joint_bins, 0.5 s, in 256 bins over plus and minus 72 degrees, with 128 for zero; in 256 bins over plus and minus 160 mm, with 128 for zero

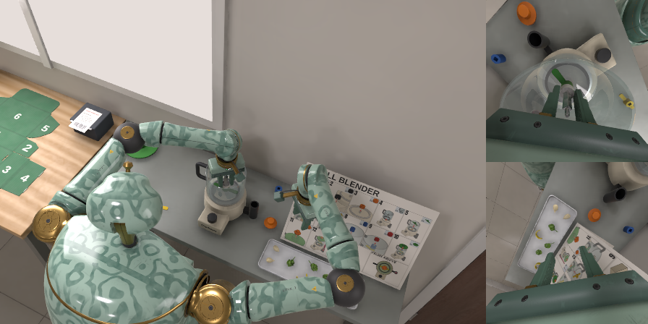R joints 135 64 -109 107 -114 120 -134, 463 -342 199, 0 0 -100, 71 70 0, 48. L joints 118 -3 -102 69 141 -102 142, 522 -58 136, 1 0 -100, -67 74 0, 27. Torso joints 252. Base. Camera -243 -409 1318, 58 22 -78, 42 -91 5

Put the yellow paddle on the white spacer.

128 128 128 128 128 128 128 111 130 128 129 127 131 126 129 89 128 128 128 128
